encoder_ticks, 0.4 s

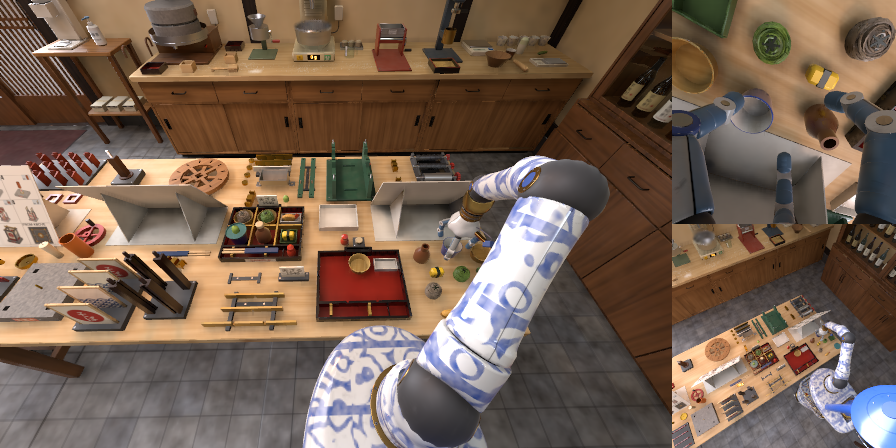R joints 41 47 17 92 -19 44 -101, 505 -251 107, -1 -1 -100, 8 100 -1, 89, tips 0 -53 147, 46 26 147, -45 26 146. Torso joints 586. Base. Camera 16 149 825, 63 -2 -77, -3 -100 0
2514,2586,2240,3091,1835,2551,898,89,0,-53,147,46,26,147,-45,26,146,586,0,0,2048

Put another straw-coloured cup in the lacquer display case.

2572,2701,2204,2873,1873,2642,913,90,0,-53,147,46,27,147,-46,27,146,586,0,0,2048
